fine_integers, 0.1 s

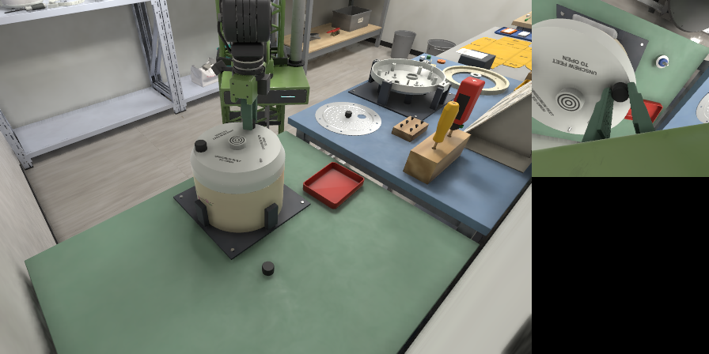R 689 -16 177, 0 0 -100, -95 32 0, 25. Base. Camera 1347 -15 585, -75 4 -66, 5 100 0
68894,-1637,17738,18332,-25460,11,2470,0,0,0

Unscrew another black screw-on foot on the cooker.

68978,-1663,17835,22508,-21858,23,0,10,-15,-3
